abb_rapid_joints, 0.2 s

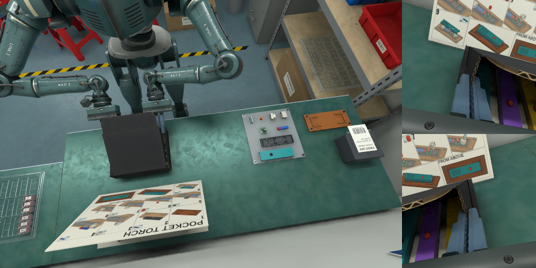R joints 57 43 -105 129 -17 -88 103, 432 -131 110, 90 1 -43, 0 -100 -3, 2. L joints 70 26 -118 123 -7 -98 116, 434 78 108, 90 1 -43, 2 -100 3, 2. Torso joints 431. Base. Camera 738 203 819, -35 4 -94, 14 99 -1
T_ROB_R: MoveAbsJ [57.0,42.7,-104.6,128.9,-17.1,-88.2,103.1], vmax, fine, tool0;
T_ROB_R: g_MoveTo 2.3;
T_ROB_L: MoveAbsJ [70.2,26.2,-117.6,123.4,-6.7,-97.7,116.1], vmax, fine, tool0;
T_ROB_L: g_MoveTo 2.4;
Set_torso [431.4];
Set_base [0.0,0.0,0.0];

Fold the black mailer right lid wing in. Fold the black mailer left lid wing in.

T_ROB_R: MoveAbsJ [54.9,41.7,-108.0,126.0,-25.6,-89.4,106.9], vmax, fine, tool0;
T_ROB_R: g_MoveTo 0.4;
T_ROB_L: MoveAbsJ [67.6,24.8,-120.8,120.7,-13.4,-100.0,118.9], vmax, fine, tool0;
T_ROB_L: g_MoveTo 0.3;
Set_base [0.1,0.2,0.0];
